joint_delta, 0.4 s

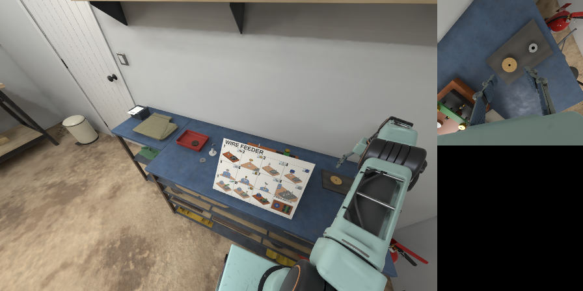R joints 21 71 -14 37 14 72 -4, 662 -298 914, 1 -1 -100, -43 -90 0, 72. Torso joints 405. Base. Camera -5 165 1543, 65 26 -71, 37 -93 0

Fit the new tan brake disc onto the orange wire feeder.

R498502502515500482500500 B500500500
